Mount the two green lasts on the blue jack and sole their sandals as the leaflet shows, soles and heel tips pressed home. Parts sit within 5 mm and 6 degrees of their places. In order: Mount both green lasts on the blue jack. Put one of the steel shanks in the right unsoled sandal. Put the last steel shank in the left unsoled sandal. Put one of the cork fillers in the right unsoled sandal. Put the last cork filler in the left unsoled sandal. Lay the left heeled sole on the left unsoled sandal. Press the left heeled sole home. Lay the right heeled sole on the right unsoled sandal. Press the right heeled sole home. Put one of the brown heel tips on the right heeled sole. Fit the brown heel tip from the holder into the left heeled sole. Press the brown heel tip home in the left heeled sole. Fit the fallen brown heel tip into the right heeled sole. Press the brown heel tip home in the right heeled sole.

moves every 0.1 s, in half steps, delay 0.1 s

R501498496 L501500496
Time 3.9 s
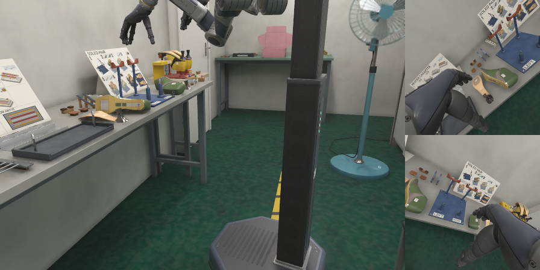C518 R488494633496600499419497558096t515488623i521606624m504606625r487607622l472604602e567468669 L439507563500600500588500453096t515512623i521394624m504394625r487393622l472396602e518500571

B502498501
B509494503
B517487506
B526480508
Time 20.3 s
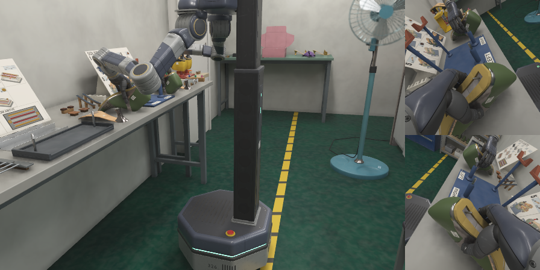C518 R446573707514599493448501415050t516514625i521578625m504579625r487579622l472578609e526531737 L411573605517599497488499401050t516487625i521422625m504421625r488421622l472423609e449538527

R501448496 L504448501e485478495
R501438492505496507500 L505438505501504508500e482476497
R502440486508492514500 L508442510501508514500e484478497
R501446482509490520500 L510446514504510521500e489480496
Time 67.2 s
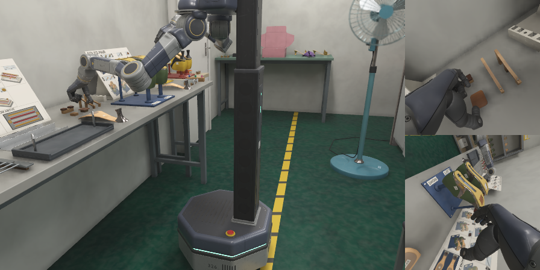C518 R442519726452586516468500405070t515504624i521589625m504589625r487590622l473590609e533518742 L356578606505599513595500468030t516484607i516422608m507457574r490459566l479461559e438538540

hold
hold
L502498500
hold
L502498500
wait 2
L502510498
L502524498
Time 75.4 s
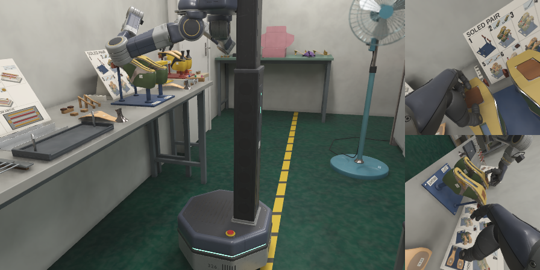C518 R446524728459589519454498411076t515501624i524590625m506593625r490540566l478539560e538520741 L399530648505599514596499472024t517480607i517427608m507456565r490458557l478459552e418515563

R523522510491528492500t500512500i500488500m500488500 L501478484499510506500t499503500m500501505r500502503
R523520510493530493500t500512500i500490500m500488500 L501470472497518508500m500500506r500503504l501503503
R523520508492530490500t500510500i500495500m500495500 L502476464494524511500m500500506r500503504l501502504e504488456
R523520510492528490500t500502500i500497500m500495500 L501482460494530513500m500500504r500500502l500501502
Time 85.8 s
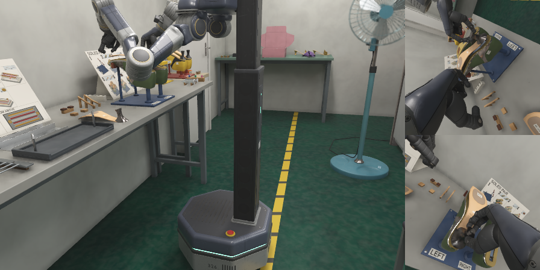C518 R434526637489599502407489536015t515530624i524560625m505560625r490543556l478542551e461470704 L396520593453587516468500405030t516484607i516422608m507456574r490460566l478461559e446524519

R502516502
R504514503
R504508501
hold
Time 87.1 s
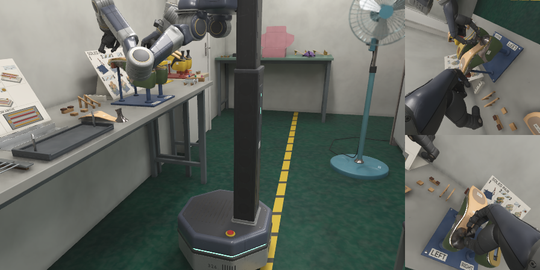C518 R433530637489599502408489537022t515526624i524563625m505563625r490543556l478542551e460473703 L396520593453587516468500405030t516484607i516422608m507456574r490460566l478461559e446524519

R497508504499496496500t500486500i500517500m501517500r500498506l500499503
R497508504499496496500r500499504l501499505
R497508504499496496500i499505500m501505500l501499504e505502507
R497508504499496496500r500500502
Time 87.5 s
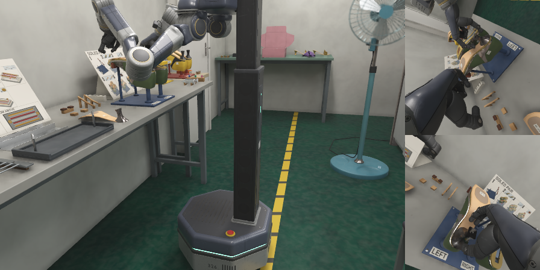C518 R432532637492600501406492534055t515511624i524581625m506582626r490540561l478540555e461475706 L396520593453587516468500405030t516484607i516422608m507456574r490460566l478461559e446524519

R498508502r500500502l500499502
R500510502498498498500r500500502
R502514502r500500502l500500501
R504518503r500500502
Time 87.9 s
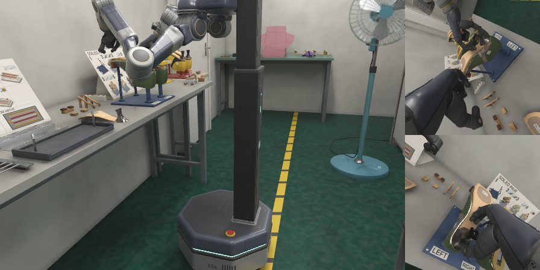C518 R431534637494600500405495532058t515510624i523583625m506583626r490540564l479539559e461475707 L396520593453587516468500405030t516484607i516422608m507456574r490460566l478461559e446524519

R504524503r500500502
R504528503m500501500
R501532504
R501538504i502504501m500503501
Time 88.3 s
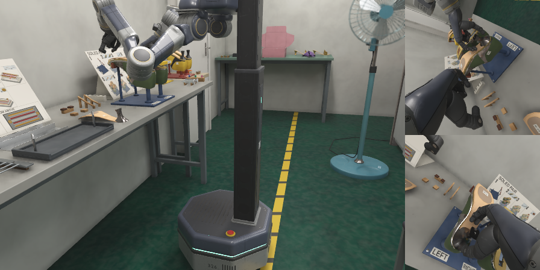C518 R431535637492600500405492531056t515510624i523580625m506581625r490540566l479539559e461476707 L397519593452586516468500405030t516484607i516422608m507456574r490460566l478461559e446524519

R503540505i502507501
R503540505500500490500i502508502m500505502
Ri502509502m500506502
Ri503509502
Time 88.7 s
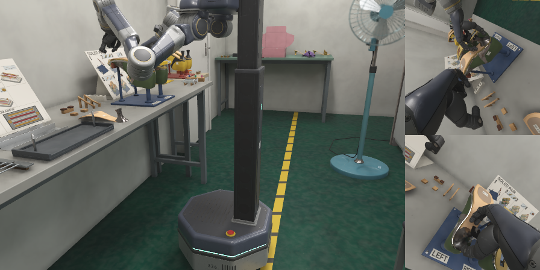C518 R431535637489599500406489532055t515510624i523579624m506581624r490540566l479539559e460477706 L397519593452586517468500405030t516484607i516422608m507456574r490460566l478461559e446525519

Ri503510501m500506502
Ri503511501
Ri503511502m500507503 Lt501502504i500497506m499500505
Ri503511502 Lt502509512i501488514m498496523
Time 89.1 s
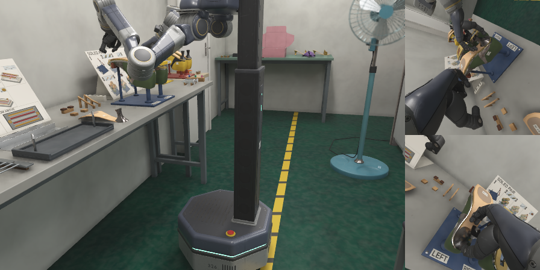C518 R432535637488599501406489532056t515510624i523580624m506582624r490540566l479539559e460477706 L397519593452586517468500405030t516484607i516422608m507456574r490460566l478461559e446525519

Ri504512501 Lt501518516i504479515m498473543
Lt498523511i506479509m501448543
Ri504513500m499507502 Lt499517504i505490503m502446525
Lt498509499i504495499m501467505
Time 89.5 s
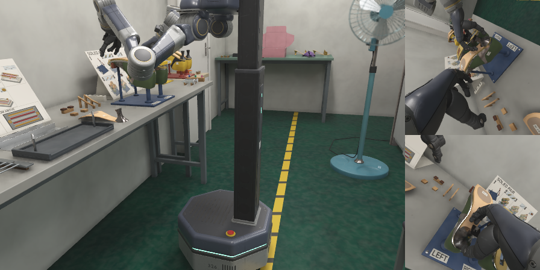C518 R432535637488599501406488532057t515510624i523581625m507583625r490540566l479539559e460477706 L397519593452586517468500405073t517503624i520399625m505431619r490460566l478461559e446525519

Ri504514500 Lt499503499i502498500m500484500
hold
Rm499507503 Lm500497500
Ri505514500 Lt500495501i500504501m500502500
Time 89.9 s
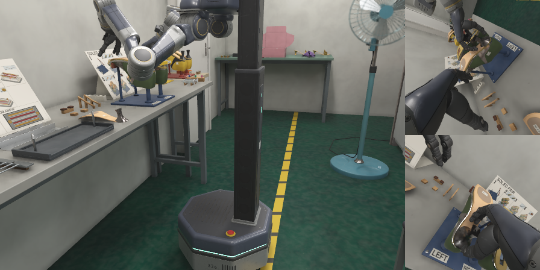C518 R432535637488599501406488532057t515510624i523581625m507583625r490540566l479539559e460477706 L397519593452586517468500405096t515511623i523394624m506394626r490460566l478461559e446524519

R493524507i505515500e503506507 L497514491501490494500t500485501i500515501m500511499
R495506507e506496509 L504526478500478490500t500484501i500515501m500512500
R493488507 L507528473500472488500t500488500i501512500m500512500
R492470509i504514499 L509524475502470488500t500488500i501511500m500512500
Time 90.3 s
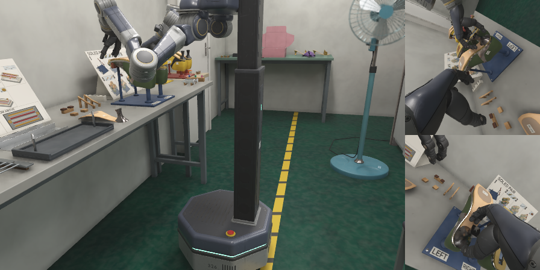C518 R433535637491600501405491531058t515510624i524583626m507584626r490540566l479539559e461475706 L398522590454588513475502403078t515498624i523408626m506403625r490460566l478461559e449526518

R499460514499496496500i502509499m500503500 L510522477502470488500t500486500i500512500m500512500
R508458522502492498500i498496500m500496498 L514520478500472490500t500487500i500512500m500512500
R512462533506486501500i496489500m501494498 L518520479500472490500t500497500i500505500m500512500
R512468545508480503500i496489500e545486555 L516522479502470488500t500498500i500505500m500505500e528512491
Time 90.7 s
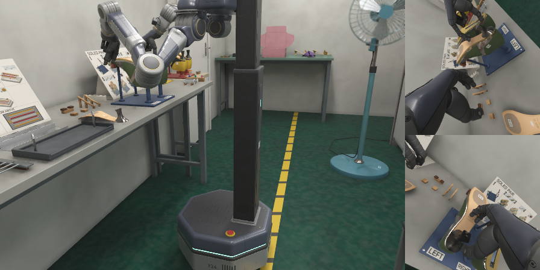C518 R431527640494600501404494529066t515510624i527595625m506588627r490540566l479539559e464473710 L399527584460592504498504400047t515483624i524422626m506418625r490460566l478461559e456531515

R510478555509472504500e559492568 L512524480502470488500t500498500m500504500
R509486563511468504500 L510522479500472490500m500501500
R511492565511466504500i500499500e567538577 L510522479500472488500t500499500
R511494565513466506500e571556578 L510524479502470488500t500499500m500501500
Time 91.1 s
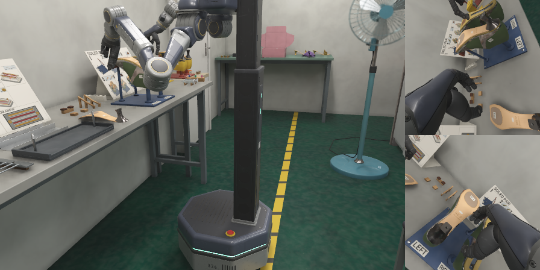C518 R433522651491599507401490509059t515510624i524584625m507584626r490540566l479539559e476471724 L402532579468595497520504402039t515480624i524427626m506425625r490460566l478461559e462533514

R511494565513466506500 L510526479500470490500
R513494565513466504500 L512524480500472490500
R513496565513464504500 L510524479502472488500
R511498565513464506500 L510526479502472488500
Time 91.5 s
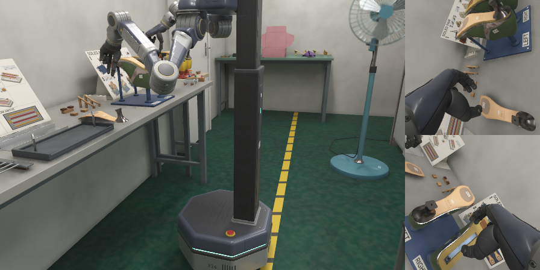C518 R435521666484598513402487483058t515510624i524584625m507584626r490540566l479539559e494482739 L404538574478597492541502409038t515480625i524427626m506426625r490460566l478461559e468537514

R510498567513464506500 L510526479500470488500
R510498567513464504500e600542522 L507526481500470488500
R511498565513466504500 L507526481500472490500
R511498565515466505500 L507528481500472490500
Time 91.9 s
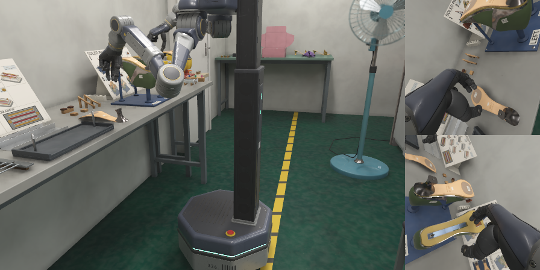C518 R436520680476596517411486456058t515510624i524584625m507584626r490540566l479539559e516492746 L406544570489599490561499421038t515480625i524427626m506426625r490460566l478461559e472540515

R513498565515464507500 L507528481502470488500e520510504
R512498567513464506500 L507528481502470488500e518508503
R510498567513464504500 L507530483500472490500
R511500565515464505500 L507532485500472490500
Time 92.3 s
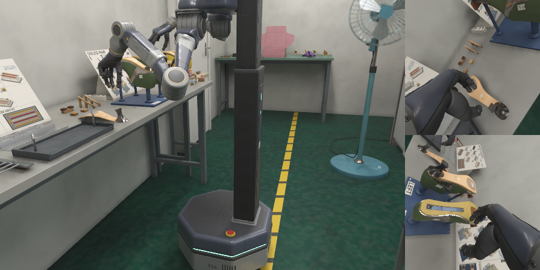C518 R438519695467593519427488433058t515510624i524584625m507584626r490540566l479539559e532502746 L408550566500599490577493436038t515480625i524427626m506426625r490460566l478461559e476543516

R511500565515464505500 L505532485502472490500
R510500567513464504500 L504532487502472488500
R510500567513466504500e509516496 L504532489500474488500
R510500567513468504500e502508498 L504534489500476490500
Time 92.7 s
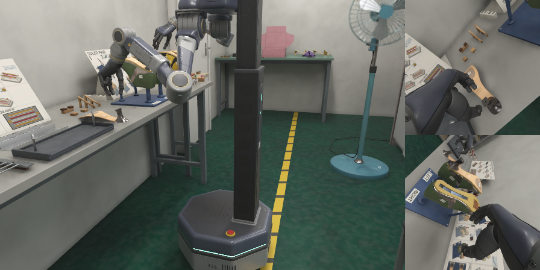C518 R440519709459590518448493415058t515510624i524584625m507584626r490540566l479539559e536511744 L409557563510599492588487453038t515480625i524427626m506426625r490460566l478461559e479546518

R510500567511472504500e498504500 L504536491501480494500
R509498563509478504500e500502500 L503536492501486496500
R507498542 L503524496500492498500
R505500515504496501500 L502510498
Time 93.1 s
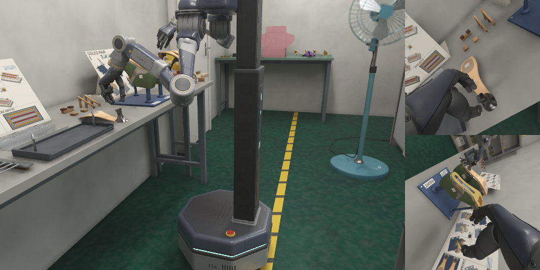C518 R441519724453587516466499406058t515510624i524584625m507584626r490540566l479539559e537512743 L410565561517598494593482467038t515480625i524427626m506426625r490460566l478461559e482550521

L502502498500500500500
hold
R500498498
hold
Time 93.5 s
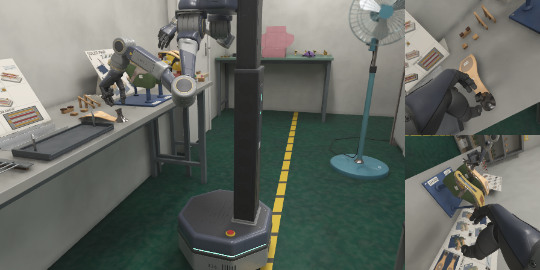C518 R442519726452586516468500405058t515510624i524584625m507584626r490540566l479539559e537512743 L410567561518598495593481468038t515480625i524427626m506426625r490460566l478461559e483551522

L502502500
L500514498
L500524498
L502526498
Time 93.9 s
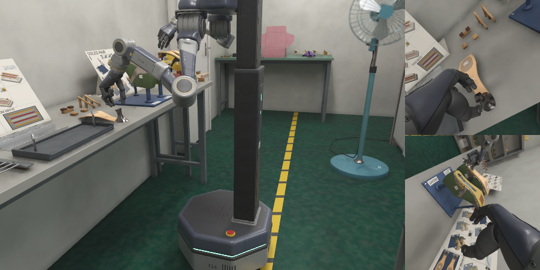C518 R442519726452586516468500405058t515510624i524584625m507584626r490540566l479539559e537512744 L410568561518598495593481468038t515480625i524427626m506426625r490460566l478461559e484551522

L502522498
L502520500
L502516500e506500501
Le503498496
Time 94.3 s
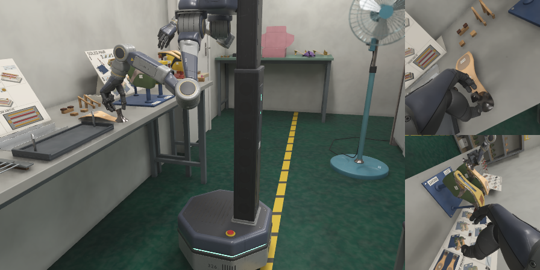C518 R442519726452586516468500405058t515510624i524584625m507584626r490540566l479539559e537512744 L410573561518598495593481468038t515480625i524427626m506426625r490460566l478461559e487554525

L502502498
L502500498500500500500
hold
hold
Lt500497500i500503500m500502500
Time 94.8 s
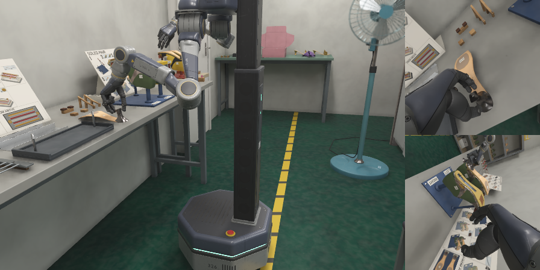C518 R442519726452586516468500405058t515510624i524584625m507584626r490540566l479539559e537512744 L410574561518598494593481468038t515480625i524427626m506426625r490460566l478461559e487553524

Lt500495500i500505500m500505500
Lt500495500i500506500
Lt500495500i500506500m500505500
Lt500495500i500506500m500505500
Lt500495500i500506500m500505500
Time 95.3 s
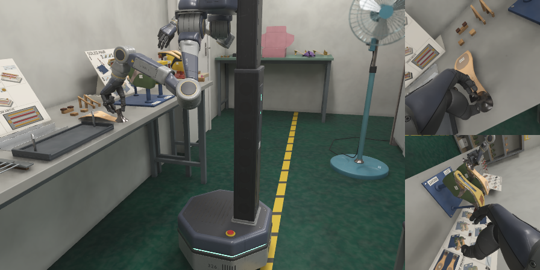C518 R442519726452586516468500405058t515510624i524584625m507584626r490540566l479539559e537512744 L410574561518598494593481468026t515474625i524434626m506432625r490460566l478461559e487553524

Lt500495500i500506500m500505500
Lt499500500i500501500m500505500
Lm500505500
Lt500495499i499504499m500501500
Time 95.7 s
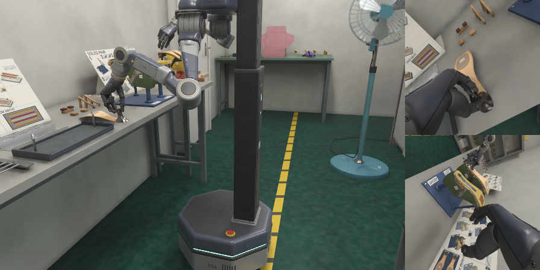C518 R442519726452586516468500405058t515510624i524584625m507584626r490540566l479539559e537512744 L410574561518598494593481468018t515471625i524438626m506438626r490460566l478461559e487553524

Lt501486497i499508498m500503498r500500499l501500499
Lt502482495i499509497m500505497r500500497l501500497
Li499509497m500506497
Lt501483495i498510497m500507497r500500497l501500497
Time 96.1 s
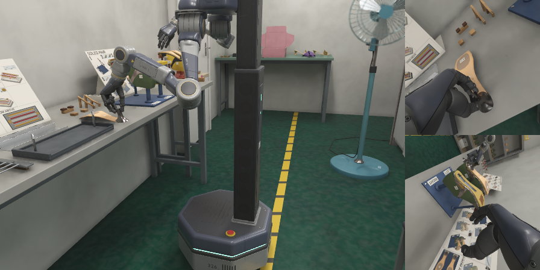C518 R442519726452586516468500405058t515510624i524584625m507584626r490540566l479539559e537512744 L410574561518598494593481468016t515470625i524439626m506438625r490460564l479461558e487553524

Lr500500497
Ll500500498
Lt502483495i498510497r500500497l500500498
Li498511497m499507497l500500498
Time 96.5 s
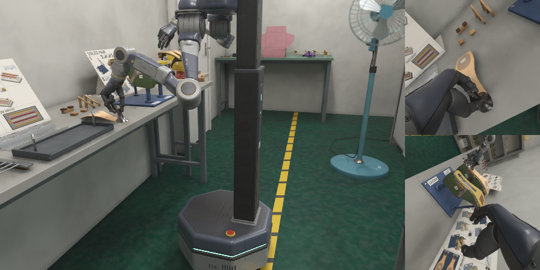C518 R442519726452586516468500405058t515510624i524584625m507584626r490540566l479539559e537512744 L410574561518598494593481468015t515469625i524439626m506439625r490460561l479461555e487553524

L502488500t502482494m499508497r500499497l500499498
L502472502
L506456511t503482494i498511496l500499499
L510442524500500502500t503481494i498512495m500509496r499499499l500499499
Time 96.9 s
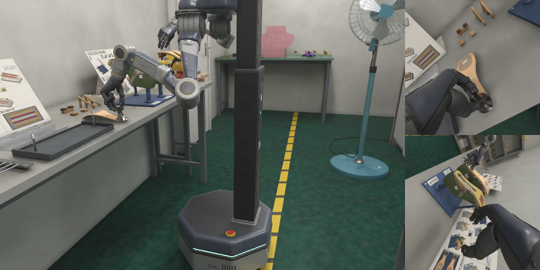C518 R442519726452586516468500405058t515510624i524584625m507584626r490540566l479539559e537512744 L410572561518598494593481468014t515468624i524439626m506439625r490459558l479460552e486553524

L513432539501500504500t503481493i498513495
L517426550501500504500r500499499l500499499
L522424557501500504500r500499499e430464485
L523422563503500507500e421438474
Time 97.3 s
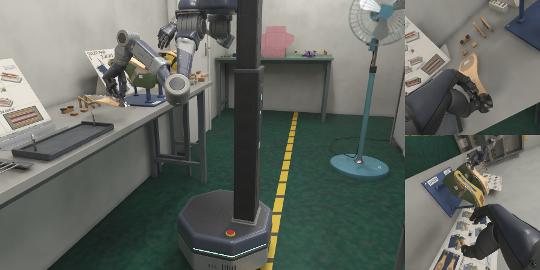C518 R442519726452586516468500405058t515510624i524584625m507584626r490540566l479539559e537512744 L412558569516599495593483468013t515468624i524440626m506439625r490458557l478459551e475548521

L524422567503500507500e413408464
L526424570503500505500e406386469
L525428574503500505500e401372486
L527430576503500507500e407362499
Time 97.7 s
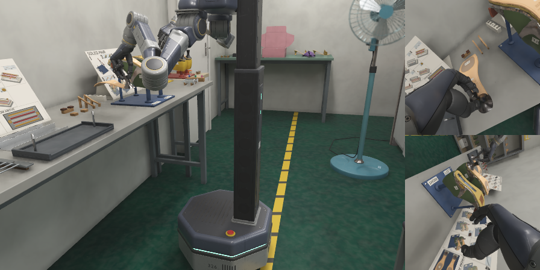C518 R442519726452586516468500405058t515510624i524584625m507584626r490540566l479539559e537512743 L417541584511599496594488468012t515467624i524440626m506439625r490458556l478458551e456529514

L527432578505500507500e417354520
L529432578505500505500e428352538
L530436581503500505500e432370561
L530440583503500507500t504483494m500510495r500499500e434400584
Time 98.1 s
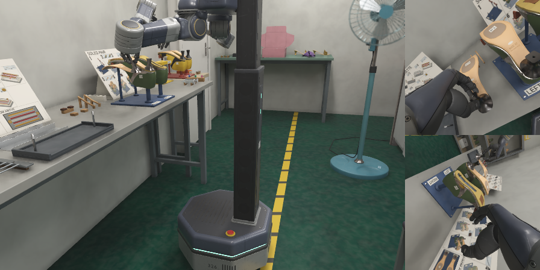C518 R442519726452586516468500405058t515510624i524584625m507584626r490540566l479539559e537512743 L423526601507600498594493467012t515467624i524440626m506439625r490458556l478458551e437498519

L529444585503500507500e434434606
L529448587503500507500e438456617
L531454589503500507500e453456624
L532458591503500507500
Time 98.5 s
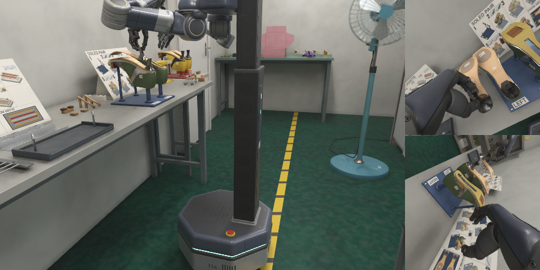C518 R442519726452586516468500405058t515510624i524584625m507584626r490540566l479539559e537512743 L429514620502600499594498467012t515467624i524440626m507440625r490457556l478458551e423481541

L534466592503500507500
L534474594503500507500
L534488594505500507500e502478614
L534500594505500507500e508488611
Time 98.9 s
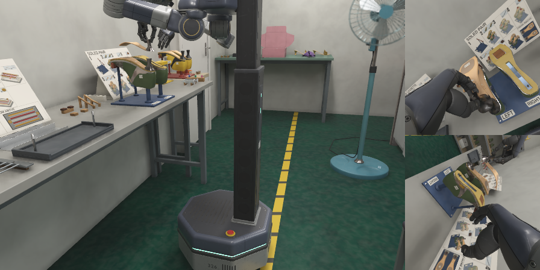C518 R442519726452586516468500405058t515510624i524584625m507584626r490540566l479539559e537512743 L436507641497600500594503467011t515467624i524440626m507440625r490457556l478458551e420470567

L531516587503500507500e514492600
L528530580503500507500e517498586
L525544565e518500568
L521554553503502505500e514508555
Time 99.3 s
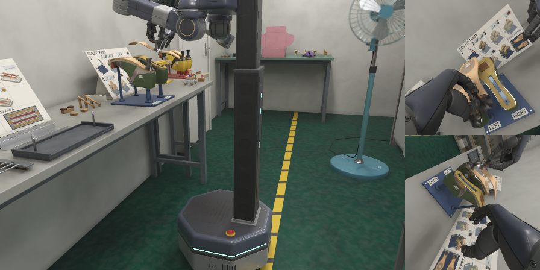C518 R442519726452586516468500405058t515510624i524584625m507584626r490540566l479539559e537512743 L442510661493600502594508468011t516467624i524440626m507440625r490457556l478458551e423468590

L514554533e507518540
L508550514e500522522
L504532503
hold
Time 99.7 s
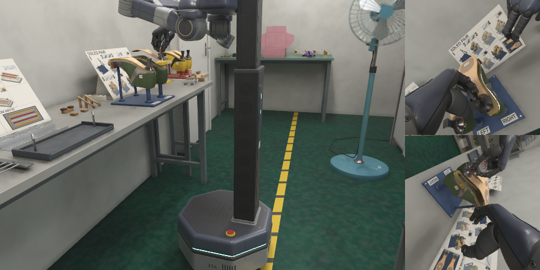C518 R442519726452586516468500405058t515510624i524584625m507584626r490540566l479539559e537512744 L445522669491600503594510467012t516467624i524440626m507440625r490457556l478458551e425471599

hold
hold
L501498496
Lt503480494m499508496
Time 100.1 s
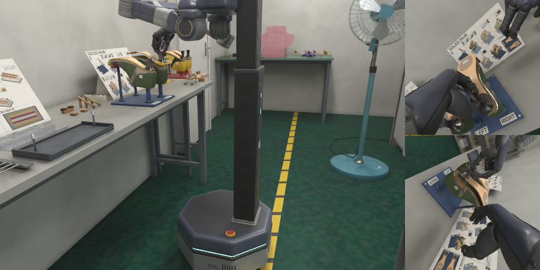C518 R442519726452586516468500405058t515510624i524584625m507584626r490540566l479539559e537512743 L445523670491600503594510467014t516469624i524440626m507440625r490457556l478458551e424471599

L499506496504496503500
L497514493509492506500
L497518495507494505500
L499518496504496503500
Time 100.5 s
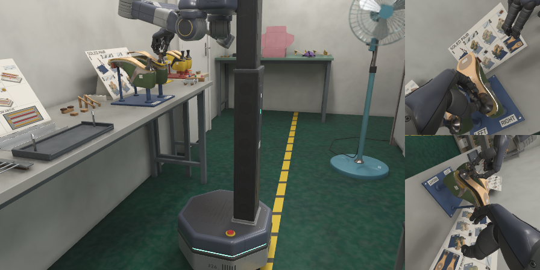C518 R442519726452586516468500405058t515510624i524584625m507584626r490540566l479539559e537512743 L444525669489599506595512470015t516470624i524440626m506439625r490457556l478458551e424472599

L501516496
L501514496
L501512496
hold
